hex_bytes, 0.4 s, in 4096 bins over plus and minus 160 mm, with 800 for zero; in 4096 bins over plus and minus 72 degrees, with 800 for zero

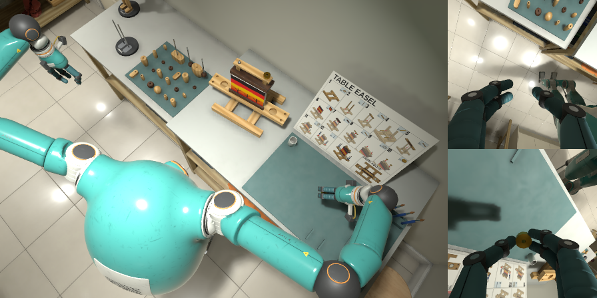R 350 961 198, -31 92 26, -95 -31 -2, 18, tips 0 -18 145, 12 17 147, -12 17 146. L -562 801 579, 0 100 0, 95 0 -33, 30, tips 0 25 146, 12 -23 147, -12 -23 147. Base. Camera 1102, -2 93 36, 100 2 0

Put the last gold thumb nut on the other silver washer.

35093D77F78D770374F948007E880580081980480080D801800800800800800800C26800800800800800800800800800800800800
